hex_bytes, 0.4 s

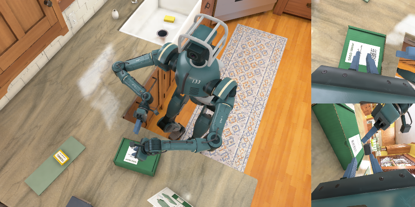R -141 1282 635, -30 23 -92, -6 -97 -22, 38. L -142 1292 513, -54 83 17, 30 0 95, 20. Base. Camera 1402, -2 84 54, 100 2 0

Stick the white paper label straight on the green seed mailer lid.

54E9FE6EA9EE7F880174278896A8CA800800800D26800800800
